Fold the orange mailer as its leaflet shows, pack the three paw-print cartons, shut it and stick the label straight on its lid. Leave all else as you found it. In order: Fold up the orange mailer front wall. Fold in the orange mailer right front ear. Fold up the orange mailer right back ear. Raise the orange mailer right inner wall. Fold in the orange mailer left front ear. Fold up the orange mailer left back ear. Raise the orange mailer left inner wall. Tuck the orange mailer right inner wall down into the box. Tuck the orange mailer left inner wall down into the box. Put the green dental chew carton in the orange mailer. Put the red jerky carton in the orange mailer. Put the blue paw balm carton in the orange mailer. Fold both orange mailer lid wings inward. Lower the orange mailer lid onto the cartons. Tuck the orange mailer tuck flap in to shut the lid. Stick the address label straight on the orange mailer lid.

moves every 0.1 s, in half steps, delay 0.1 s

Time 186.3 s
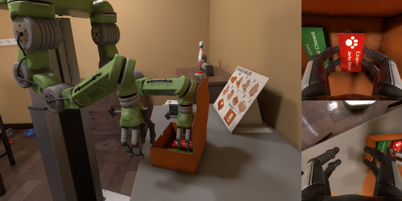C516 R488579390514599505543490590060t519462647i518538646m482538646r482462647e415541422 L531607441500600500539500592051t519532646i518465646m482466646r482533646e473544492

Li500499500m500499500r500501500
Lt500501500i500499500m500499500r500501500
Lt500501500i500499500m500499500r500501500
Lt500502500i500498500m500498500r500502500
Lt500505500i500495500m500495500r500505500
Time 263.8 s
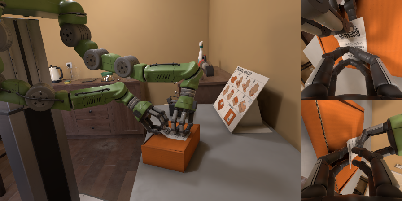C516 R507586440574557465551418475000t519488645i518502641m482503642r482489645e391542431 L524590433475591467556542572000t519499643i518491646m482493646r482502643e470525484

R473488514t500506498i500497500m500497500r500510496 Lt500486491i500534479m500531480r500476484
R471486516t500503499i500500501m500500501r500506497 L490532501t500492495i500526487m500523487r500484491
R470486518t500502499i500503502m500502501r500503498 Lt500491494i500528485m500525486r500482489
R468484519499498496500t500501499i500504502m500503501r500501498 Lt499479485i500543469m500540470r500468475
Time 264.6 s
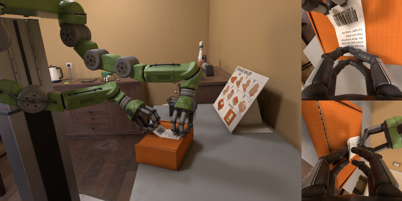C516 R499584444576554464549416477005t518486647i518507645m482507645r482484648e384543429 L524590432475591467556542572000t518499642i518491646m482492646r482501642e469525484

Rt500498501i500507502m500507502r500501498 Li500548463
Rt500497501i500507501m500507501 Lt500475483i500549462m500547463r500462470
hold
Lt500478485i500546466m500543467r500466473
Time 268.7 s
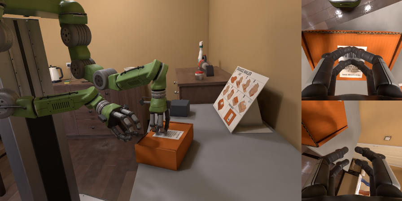C516 R479574408572539442530408475015t518485647i518515647m482515647r482485647e362542419 L504590441500600500542500591000t519506643i518494645m482494644r482506644e442538485

hold
Lt500493497i500509496m500508496r500491495
Lt499479489i500527483m500524483r500474482
Lt499471481i500539468m500537468r500462468
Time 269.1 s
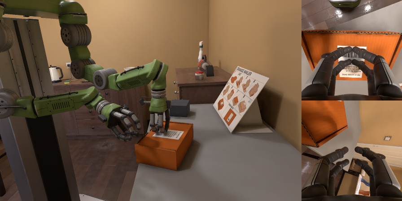C516 R479574408572539442530408475015t518485647i518515647m482515647r482485647e362542419 L504590441500600500542500591000t519508643i518494645m482494644r482507644e442538485

Lt500478486i500531477m500529478r500471478
Lt500486491i500523485m500520487r500480487
Lt500493496i500514492m500512494r500488494
Lt500500499i500504498m500503499r500497499
Lt500505502i500496502m500496503r500504503
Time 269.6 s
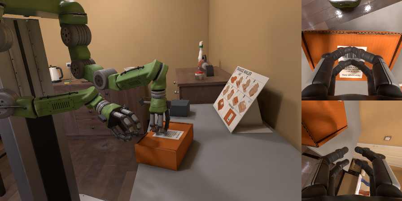C516 R479574408572539442530408475015t518485647i518515647m482515647r482485647e362542419 L504590441500600500542500591000t518506642i518494644m482494643r482505642e442538485

Lt500504501
hold
Lt500494498i500506497m500507497r500491497
Lt500481490i500525484m500525484r500473484
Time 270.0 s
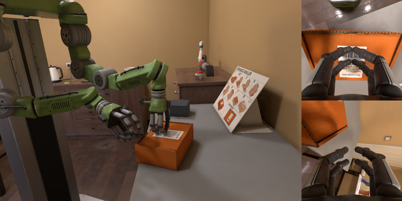C516 R479574408572539442530408475015t518485647i518515647m482515647r482485647e362542419 L504590441500600500542500591000t518508643i518493645m482493644r482507644e442538485

Lt500471481i500538469m500538469r500461469
Lt500475483i500535472m500535472r500465471
Lt500482489i500528481m500528481r500473481
Lt500489494i500519489m500519489r500482489
Lt500496497i500510495m500510495r500491495
Lt500502501i500501500m500501500r500499500
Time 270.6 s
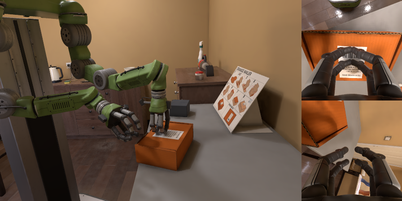C516 R479574408572539442530408475015t518485647i518515647m482515647r482485647e362542419 L504590441500600500542500591000t519504642i518494644m482494642r482505642e442538485

Lt500505502i500496502m500497502r500504502
Lm500497502
Lr500502501
Lt500488494i500516491m500515491r500485491
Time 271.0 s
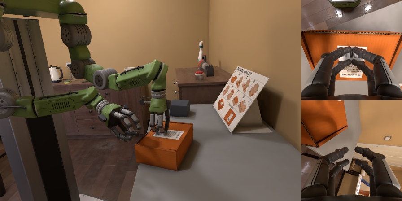C516 R479574408572539442530408475015t518485647i518515647m482515647r482485647e362542419 L504590441500600500542500591001t519509644i518492645m482492644r482508644e442538485

Lt500475485i500532477m500531477r500468477
Lt500472480i500537468m500537468r500462468
Lt500479486i500530478m500530478r500470478
Lt500486491i500522486m500521487r500478486
Lt500493496i500513493m500513494r500487493
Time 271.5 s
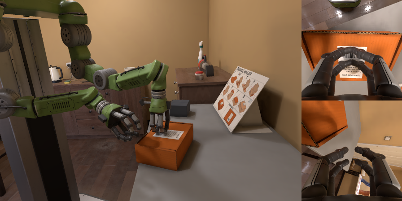C516 R479574408572539442530408475015t518485647i518515647m482515647r482485647e362542419 L504590441500600500542500591000t519505642i518495643m482494642r482505642e442538485

Lt500499499i500504499m500505499r500495498
Lt500505502i500495503m500496503r500504503
Lt500505502i500494503
Lt500509502i500490503m500491503r500508503
Lt500515502i500484503m500482503r500518503
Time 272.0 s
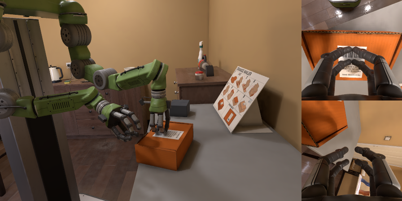C516 R479574408572539442530408475015t518485647i518515647m482515647r482485647e362542419 L504590441500600500542500591005t519511644i518491645m482491644r482508644e442538485

Lt500518502i500480503m500478503r500522503
Li500483501m500482502r500519502
Lt500505500i500488500m500488501r500513501
L497506503502498499500
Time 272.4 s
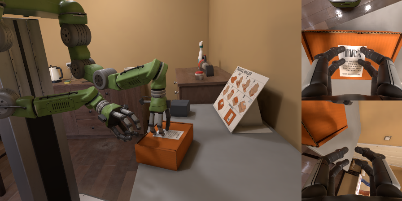C516 R479574408572539442530408475015t518485647i518515647m482515647r482485647e362542419 L504589441500600499542500591038t519528646i518474647m482474646r482525646e442538485

Lt500499500m500496501r500505501
Lt500499501i500499500m500498501r500502501
L496504501501500502500t500498501i500501500m500499501r500500501
L498502501i500502500m500500501r500499501
L508488498i500503500m500500501r500498501
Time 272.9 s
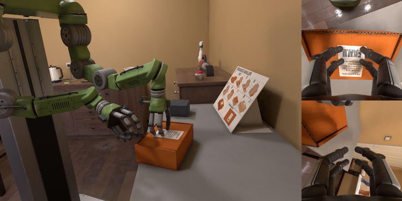C516 R479574408572539442530408475015t518485647i518515647m482515647r482485647e362542419 L504589441501600500541500591041t519527646i518471647m482472646r482529646e442538485

L522476490i500503500m500501501r500497501
L553480475m500502500
L570498469r500498499
L551514476t500499500i500501500m500502499
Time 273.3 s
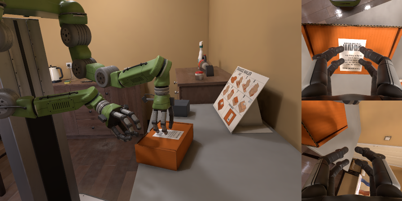C516 R479574408572539442530408475015t518485647i518515647m482515647r482485647e362542419 L510586439500600500541500591036t519526647i518474647m482473647r482526647e447534482

L522522490
L502516499m500501500
hold
hold
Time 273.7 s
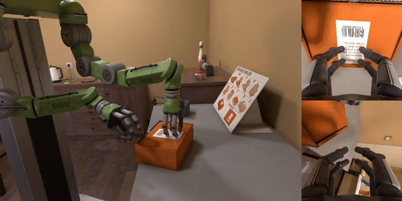C516 R479574408572539442530408475015t518485647i518515647m482515647r482485647e362542419 L517589435500600500541500591035t519525647i518475647m482475646r482525646e453531479

L497508503
Lm500499501r500501501
hold
L497504503
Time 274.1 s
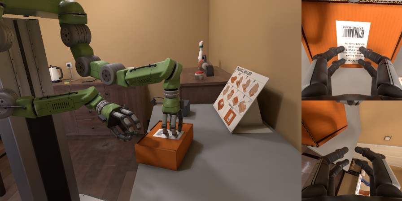C516 R479574408572539442530408475015t518485647i518515647m482515647r482485647e362542419 L517589435501600500541500591035t519525647i518475647m482476646r482525646e453532479

L495480505
L492450510501502502500m500498501r500501501
L498430530495504503500m500499500
L500432560489508507500m500500499
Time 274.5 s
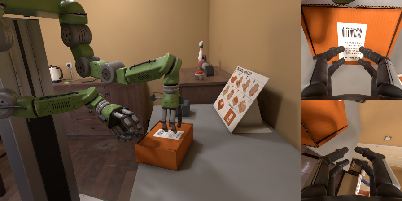C516 R480574408572539442531408475015t518485647i518515647m482515647r482485647e362542419 L517581438500600499542502591035t519525647i518475647m482474647r482526647e453529480

L508436597480512512500
L516438630474518517500m500501500r500499499
L528442666468524521500
L529450678464526522500
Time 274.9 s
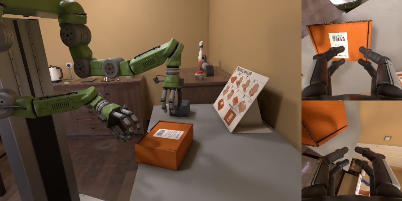C516 R479574408572539442530408475015t518485647i518515647m482515647r482485647e362542419 L520568462489598482552522583034t519525647i518475647m482475647r482525646e455523496

L519468623475516515500
Re502502499 L505486548e513464525
L497496505501502502500e507482502
Le506494498
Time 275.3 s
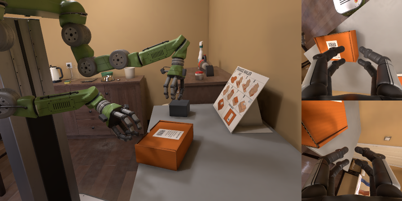C516 R480574409571539442531408476015t518485647i518515647m482515647r482485647e362543419 L522564478480594472555535576034t519525647i518475647m482475647r482525646e458517505

hold
hold
hold
hold
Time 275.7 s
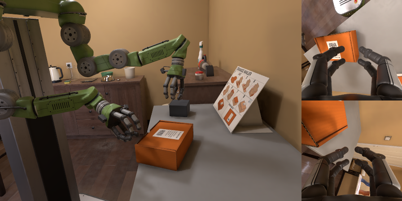C516 R479574408572539442530408475015t518485647i518515647m482515647r482485647e362543419 L522564478480594472556534576034t519525647i518475647m482475647r482525646e459516505

hold
R494484491499504496500t500495500i500505500m500505500r500494500 L496490507t500506500i500495500m500494500r500506500
R490470484497508495500t500489500i500511500m500511500r500489500 L495482518t500511500i500489500m500488500r500512500
R487464483495510495500t500485500i500516500m500515500r500484500 L494478524t500512500i500488500m500488500r500512500
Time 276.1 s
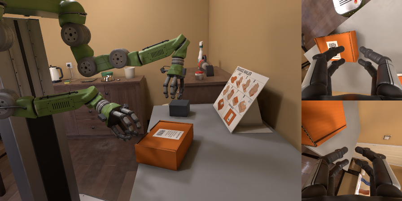C516 R479572407571538441529407475020t518482647i518518647m482518647r482482647e362543419 L522563479480594472556534576040t519528647i518472647m482473647r482527646e459516505

R488464485495510495500t500487500i500514500m500513500r500487500 L494478524
R490464484494510493500 L494478524m500496500
R489464482494512493500m500504500e502506501 L496476524
R488464480495512495500i500501500e504508501 L496478524
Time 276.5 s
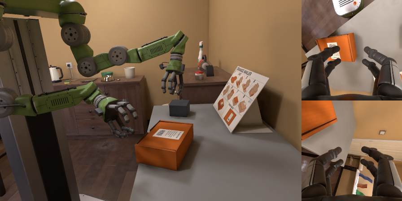C516 R477565404568533434524406477050t518467647i518533647m482532647r482468647e361542418 L521558484480594472556534576059t519538647i518463647m482463647r482537646e458513507

R490466484497510495500r500499500 L496478522
R493478489497506497500 L495486514
hold
hold
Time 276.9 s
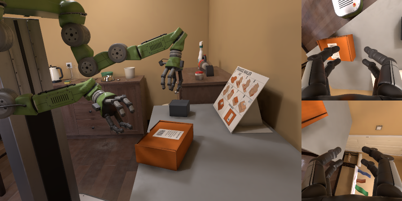C516 R475559401565529430520404478050t518467647i518533647m482533647r482467647e362542419 L521555488480594472556534576060t519538647i518462647m482462647r482537646e457509509

L498498499
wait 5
R494498500
R492496500
hold
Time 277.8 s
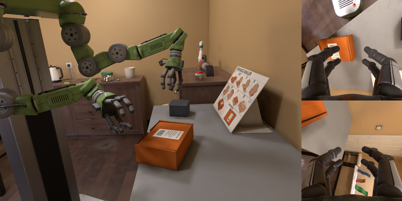C516 R475559401565529430520404478050t518467647i518533647m482533647r482467647e361542418 L521555488480594472556534576060t519538647i518462647m482462647r482537646e457509509

hold
hold
hold
hold
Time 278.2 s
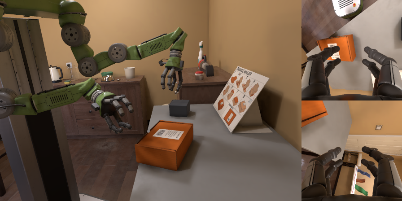C516 R475559401565529430520404478050t518467647i518533647m482533647r482467647e361542418 L521555488480594472556534576060t519538647i518462647m482462647r482537646e457509509

hold
hold
hold
hold
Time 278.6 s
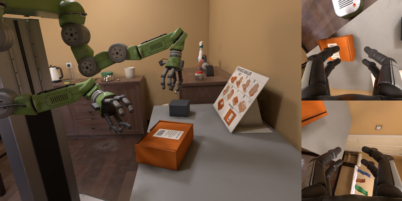C516 R475559401565529430520404478050t518467647i518533647m482533647r482467647e361542418 L521555488480594472556534576060t519538647i518462647m482462647r482537646e457509509

done
